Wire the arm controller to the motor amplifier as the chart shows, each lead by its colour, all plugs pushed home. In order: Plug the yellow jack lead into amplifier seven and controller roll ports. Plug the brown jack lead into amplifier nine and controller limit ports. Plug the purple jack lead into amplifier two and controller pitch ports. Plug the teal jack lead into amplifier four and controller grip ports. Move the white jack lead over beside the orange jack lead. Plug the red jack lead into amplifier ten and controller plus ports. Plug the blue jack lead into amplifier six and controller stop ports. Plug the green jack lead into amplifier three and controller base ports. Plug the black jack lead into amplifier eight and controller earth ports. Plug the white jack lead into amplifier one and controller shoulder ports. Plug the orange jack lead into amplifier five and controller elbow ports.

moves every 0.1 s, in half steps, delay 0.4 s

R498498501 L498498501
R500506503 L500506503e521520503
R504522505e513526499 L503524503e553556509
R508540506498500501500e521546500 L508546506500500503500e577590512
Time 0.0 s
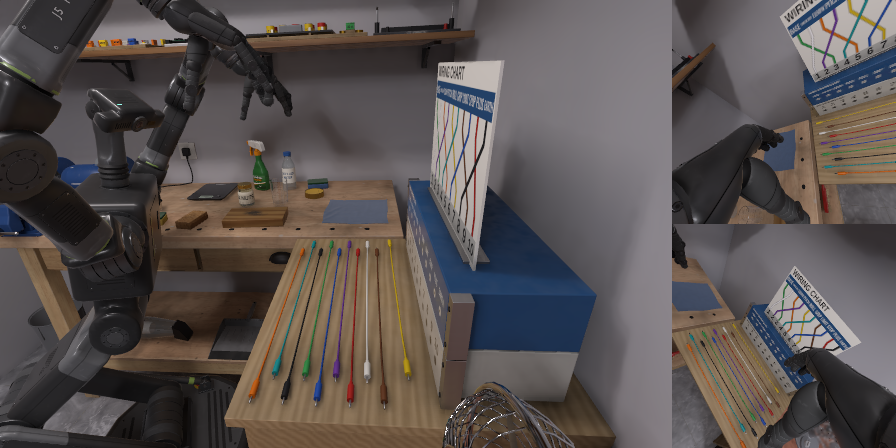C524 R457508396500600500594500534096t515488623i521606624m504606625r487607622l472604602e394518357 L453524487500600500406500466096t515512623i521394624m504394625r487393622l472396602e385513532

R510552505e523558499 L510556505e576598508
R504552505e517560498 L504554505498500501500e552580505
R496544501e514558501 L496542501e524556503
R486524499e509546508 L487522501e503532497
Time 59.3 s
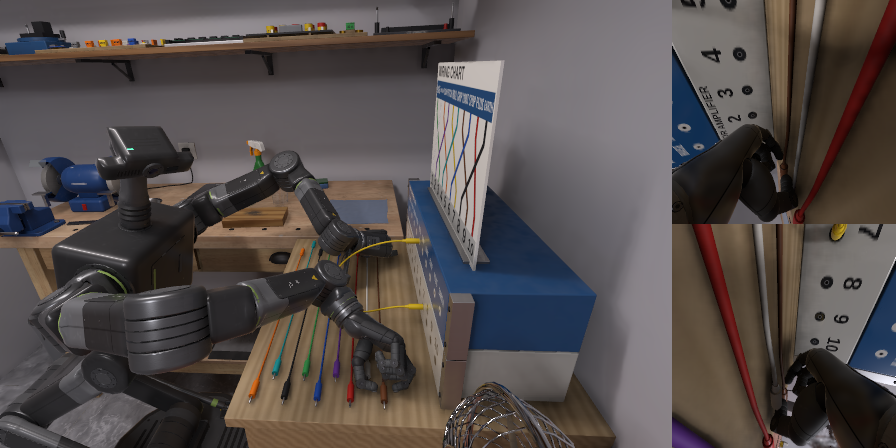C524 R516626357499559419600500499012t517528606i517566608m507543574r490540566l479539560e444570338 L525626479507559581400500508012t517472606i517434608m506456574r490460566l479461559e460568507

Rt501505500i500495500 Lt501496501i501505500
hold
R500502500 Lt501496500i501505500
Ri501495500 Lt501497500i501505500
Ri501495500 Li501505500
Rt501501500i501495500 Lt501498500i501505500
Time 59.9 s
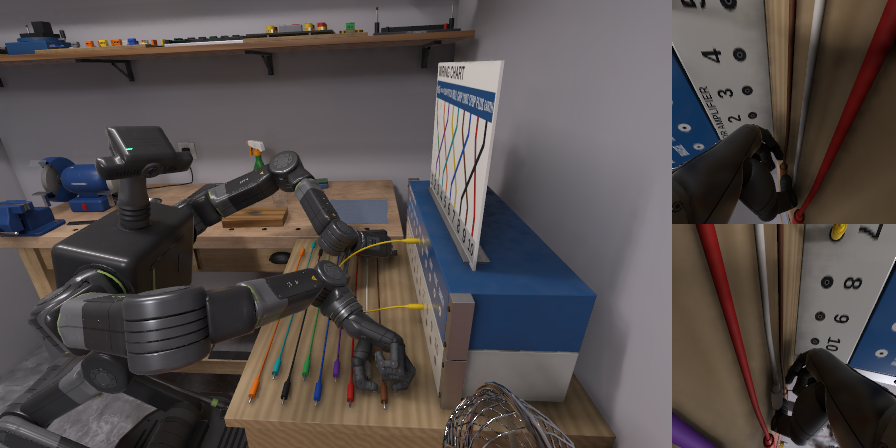C524 R516626356499559419600500499009t517530606i518565608m507543574r490540566l479539560e444570338 L525626479507559581400500508010t516471606i518435608m506456574r490460566l479461559e461568506

Rt501502500i501495500 Lt501497500i501505500
R494504500t500503500i500495500 Li500505500
Ri500494500 Lt500497500i500506500
Rt501500500i500499499 Lt501501499i500501499
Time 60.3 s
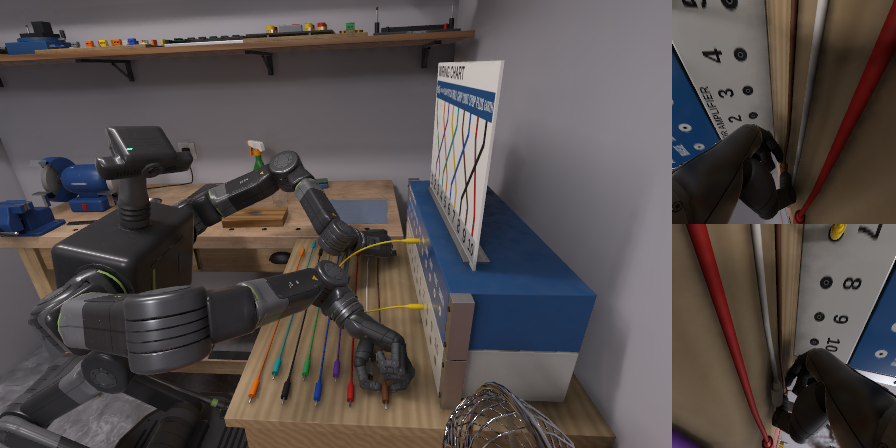C524 R516626356499559419600499499004t517533606i518561608m507543574r490540566l479539560e444570338 L525626479507559581400501508005t517468607i518439608m506456574r490460566l479461559e461568506

Rt501506496i502492495m500500499r500500499l500500499 Lt502493496i502508495m500500499r500500499l500500499
Rt502514492i503485490m500500497r500500497l500500497 Lt502484491i503516490m500500497r500500497l501500497
Rt503519488i505480487l501500497 Lt503479487i504520486
Rm500500497r500500497 Li504520487m500500497r500500497
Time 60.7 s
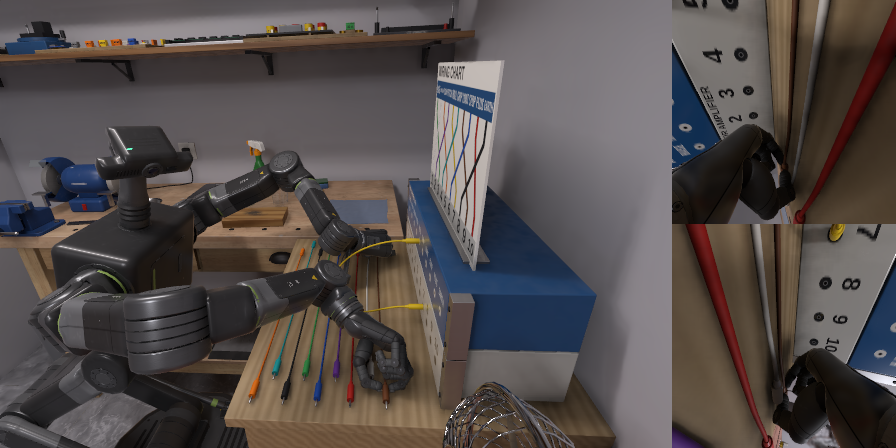C524 R516626357499559419600499499001t517535606i518559609m507543574r490540566l479539560e444570338 L525625479507559580400501508002t517466607i518442609m506456574r490460566l479461559e461568506

Rt503519488m500500497r500500497l501501497 Lm500500497r500500497l501499498
Rm500500497 Li504520486m500500497l500500498
Rm500500497r500500497l500500498 Lt503479487m500500497r500500497l500500498
Rm500500497r500501497l500500498 Li505521486m500500497r500500497l500500498
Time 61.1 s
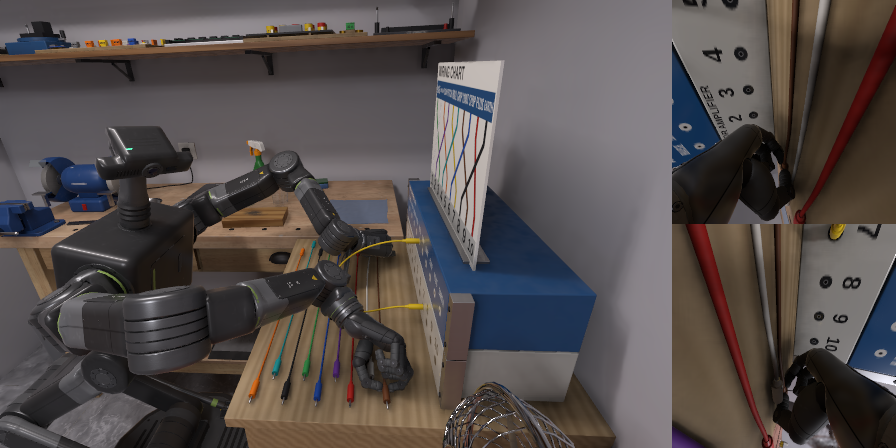C524 R516626356499559419600499499000t517536606i519558608m507543571r490540563l479539557e444570338 L525625479507559581400501508000t517465606i519443608m506456571r490460563l479461556e461568506

hold
Rm500500497r500501498l500501498 Lt503479486m500500497r500499498l500499498
hold
hold
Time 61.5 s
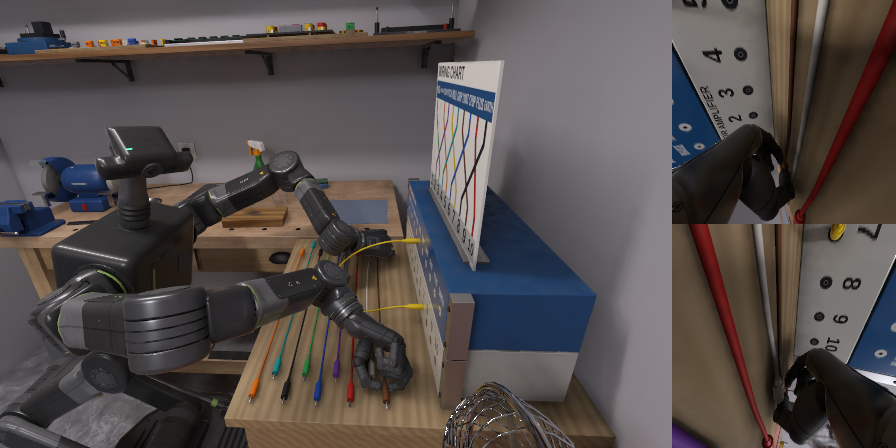C524 R516626357499559419600500499000t517536606i518558608m507543568r490540560l479540554e444570338 L525625479507559581400500508000t517465606i518443608m506456567r491460560l479461554e461568506

Rm500501498r499501499l500501499 Li505521485m500499498r499499499l500499499
hold
hold
Rm500501499r500501499 Lr500499499
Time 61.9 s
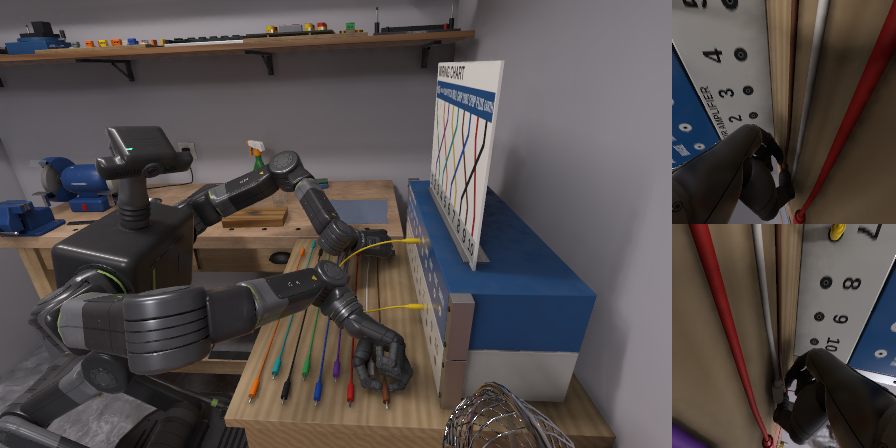C524 R516626357499559419600500499000t517536606i518558608m507543564r491541557l479541552e444570338 L525625479507559580400500508000t517465607i518443608m506456564r491459558l479460552e461568506

R494500500t503518488i504481488m500501500l500500499 L496502501t503480487i504520486
R493494501t503517489i504482489r500501499 L493494501t503481488i504519487r500499499
R487480503t503516490i504483489 L486480499i504519488
R477460507t502516490 L477462498500502500500t502482489
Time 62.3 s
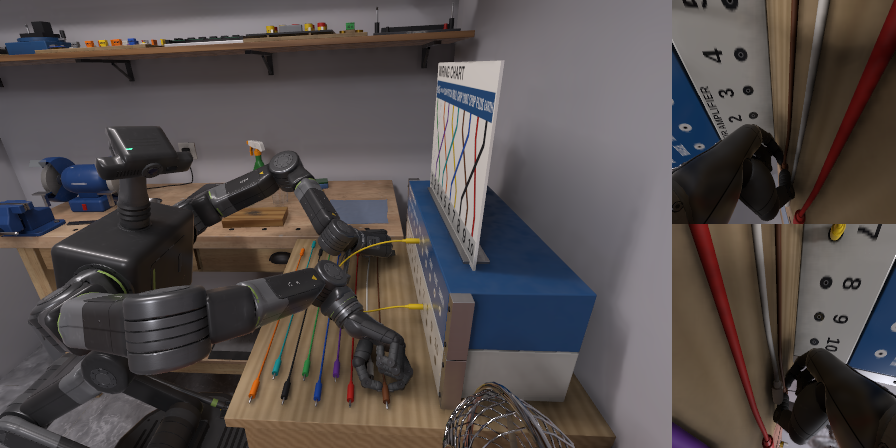C524 R516626357499559419600500499000t517536606i518558608m507544563r490542556l478542551e444570338 L525625479507559580400500508001t517465607i518443608m506455563r490458557l478459551e461568506

R458448510498496501500t502512492i503487492m500500499r500501500e478466490 L459448499500506500500t502486492i503515491r500499499l500499500e482466516
R437446513498490504500t501508495i502491495r500501499 L436446500501512504500t501490495i502511494m500499499l500499499e473456526
R417450514499484508500t501506496i502492496 L415450503501518507500t501492495i502509495e466458543
R401452514499482511500t501508495i502491495 L400454504502522511500t501490494i502511494e461462553
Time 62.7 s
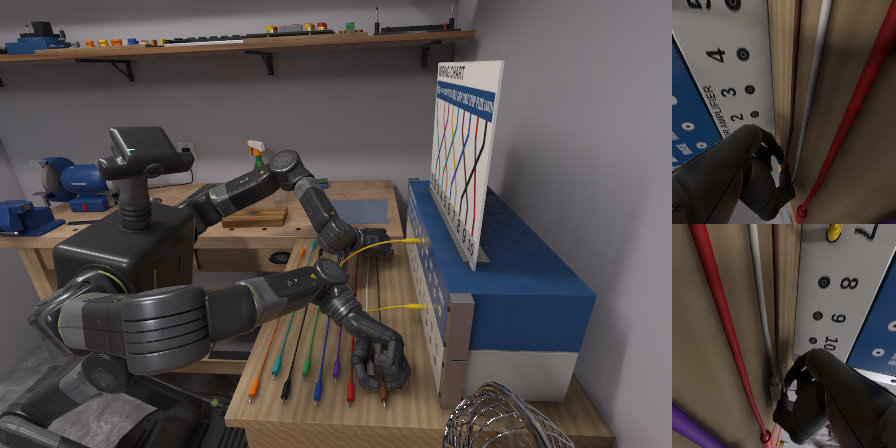C524 R515624357499559419600500499001t518536606i518558608m507545563r490543556l478542551e443570338 L524624479507559581400500509001t518465607i519443609m506455563r490457556l478459551e460567507

R394454515499480511500t501510494i502490494r500500501 L393456505502524511500t501488493i502512493m500501501l500500501e457462554
R393456517499478511500t501512493i501489493m500500501 L390454505504526510500t502486492i503513492
R405454516499476511500t502514492i502487492 L404454499504526510500t502485491i503514491
R425454515496474511500t502515491i503486491 L424454486505528512500t502483490i504516489
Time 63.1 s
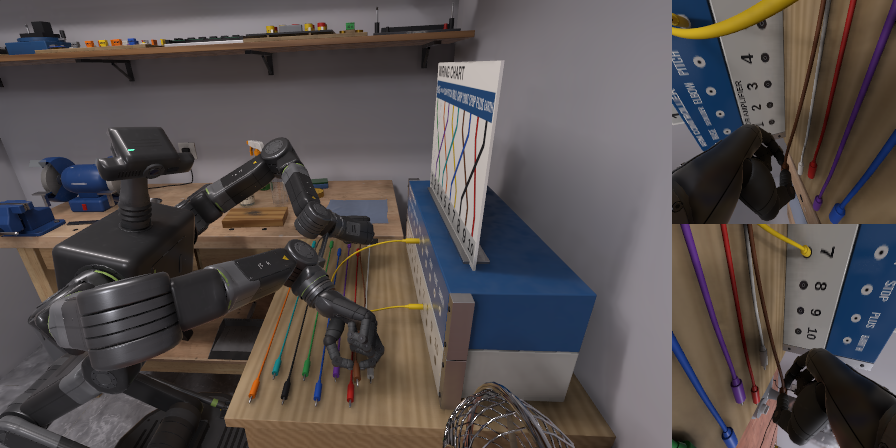C524 R502614359503559419600503507002t518535606i519557608m507545562r490544555l478542550e437563333 L511614478513559580402497518002t518465607i519443609m506454562r490457555l478458550e455559513

R456452517495470512500t502516491 L452452470505532512500
R486450517495466512500 L479450455506534510500
R504448517496464511500t501514492i502487492 L498448446506536510500t501484491i503515491e488478489
R512448516495462510500t501509495i501491495m500500499r500500499 L505448442506536510500t501489494i502511494m500499499l501500500e490478485
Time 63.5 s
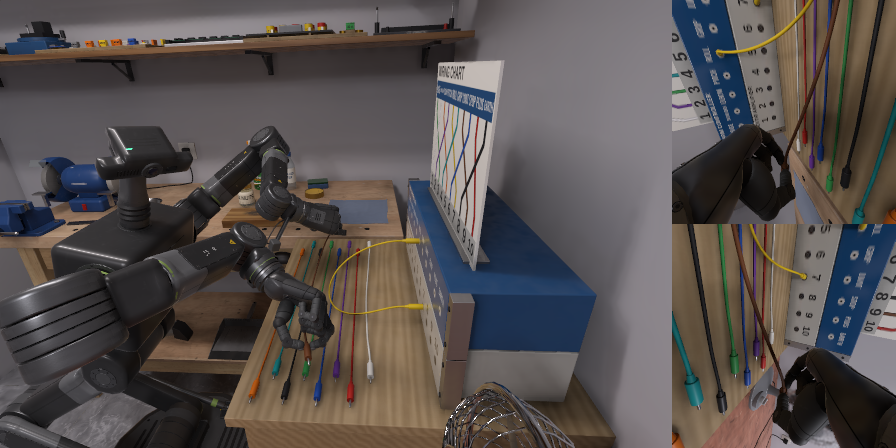C524 R482605362513558420597510523001t518535606i518557608m507545563r490543556l478542550e426557324 L491605478524558578407490536001t518465607i518444609m506455563r490457555l478458551e446552523

R512448516495460510500t501510495 L507446441505538509500t501491495i502509495
R513450518495460510500t501511493i501489493e474496485 L507450444507536508500t501489494i502511493
R519460518497460508500t501513492i502487492 L511458445505536506500t501487493i502512492m500500501
R527476516497460505500t502515491i503486491m500500501 L518468445504534505500t502486492i503514491
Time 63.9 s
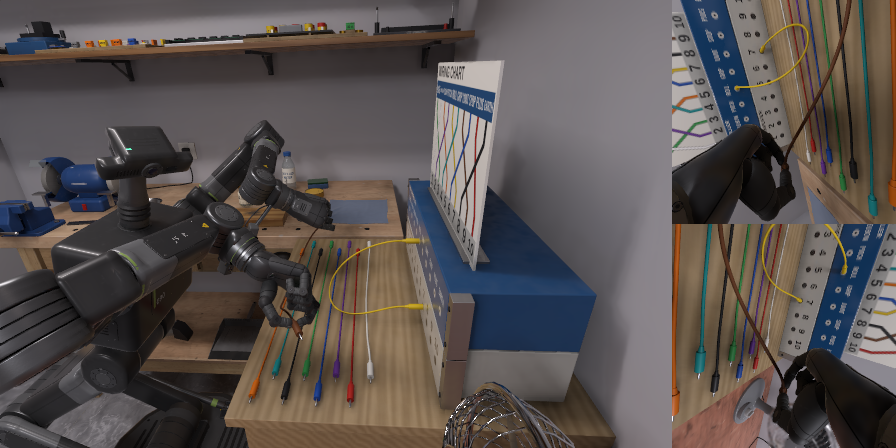C524 R481595365527557422588519544001t518535606i519557608m507545563r490543556l478542550e418555320 L489595469538557573419482556001t518465607i519444609m506455563r490457555l478458551e442548524

R536494514498460504500 L525480444503532503500t502484491i503515490
R542504514497458503500i503485491 L531486444503530503500t503483490i499516489
R543508513497458503500 L532490446503528500500
R543508513497460500500 L533492447503528500500
